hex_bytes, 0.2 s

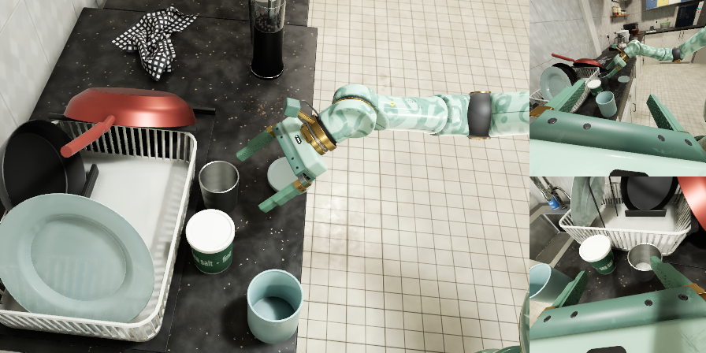R 4 776 566, -79 54 -30, -35 1 94, 110. L 171 615 172, -22 19 96, 92 37 14, 110. Camera 1806, 2 81 59, 100 -3 0

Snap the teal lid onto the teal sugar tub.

61994069877A7F3842007800800801800800800000
